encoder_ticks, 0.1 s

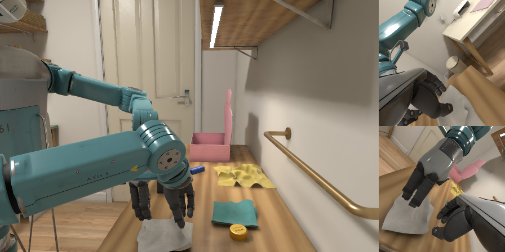R joints 68 25 -58 73 82 -64 -50, 591 -88 86, 13 2 -99, 15 99 4, 21, tips 15 29 125, 21 64 126, 4 65 125. L joints 83 18 -92 89 77 -43 -16, 497 -55 80, 13 -2 -99, -11 99 -3, 32, tips 15 -23 124, 21 -70 125, 4 -71 125. Torso joints 260. Base. Camera 637 -543 378, -7 98 -19, 100 7 0
2824,2336,1383,2874,2978,1323,1476,21,15,29,125,21,64,126,4,65,125,2994,2255,1005,3057,2925,1554,1870,32,15,-23,124,21,-70,125,4,-71,125,260,0,0,2048

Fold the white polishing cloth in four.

2830,2336,1381,2882,2949,1334,1542,20,15,29,125,21,65,126,4,64,125,2986,2268,1002,3102,2803,1547,2062,32,15,-23,124,21,-70,125,4,-71,125,260,0,0,2048
